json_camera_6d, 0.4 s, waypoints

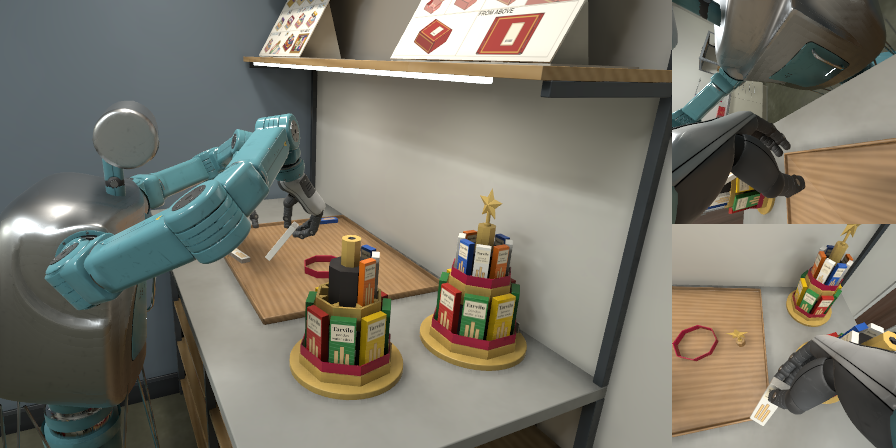R -88 6 1037, -39 66 64, 86 51 -1, 9, tips 15 32 124, 21 57 125, 4 57 125. L -223 9 1228, 36 91 19, 46 -35 82, 43, tips 15 -18 125, 21 -76 126, 4 -76 125. Base. Camera 568, 3 -95 -32
{"right": {"position": [-0.088, 0.006, 1.037], "rotation": [0.335, -0.549, 0.766, 0.860, 0.511, -0.009], "gripper": 0.009, "thumb": [0.015, 0.032, 0.124], "index": [0.021, 0.057, 0.125], "middle": [0.004, 0.057, 0.125]}, "left": {"position": [-0.223, 0.009, 1.228], "rotation": [-0.813, 0.211, 0.543, 0.456, -0.351, 0.818], "gripper": 0.043, "thumb": [0.015, -0.018, 0.125], "index": [0.021, -0.076, 0.126], "middle": [0.004, -0.076, 0.125]}, "base": [0.000, 0.000, 0.000]}

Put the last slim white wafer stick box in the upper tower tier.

{"right": {"position": [-0.071, 0.003, 0.939], "rotation": [0.135, -0.588, 0.798, 0.990, 0.048, -0.133], "gripper": 0.000, "thumb": [0.016, 0.043, 0.121], "index": [0.021, 0.052, 0.124], "middle": [0.004, 0.053, 0.123]}, "left": {"position": [-0.250, 0.030, 1.339], "rotation": [-0.716, -0.124, 0.687, 0.690, -0.272, 0.671], "gripper": 0.043, "thumb": [0.015, -0.018, 0.125], "index": [0.021, -0.076, 0.126], "middle": [0.004, -0.076, 0.125]}, "base": [0.000, 0.000, 0.000]}
